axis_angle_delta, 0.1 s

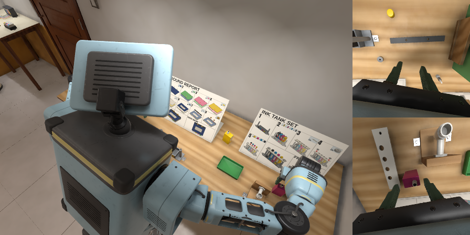R 473 -604 108, 0 -1 -100, -10 99 -1, 64. L 417 279 113, 0 -1 -100, 23 97 -1, 46. Base. Camera -100 -359 1037, 52 37 -77, 58 -82 -1

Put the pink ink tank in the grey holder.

right position: 0.1 0.0 -2.4; rotation: 0.10 -0.99 0.12 0.1
left position: 0.0 0.0 0.0
base: 0.0 0.0 0.0
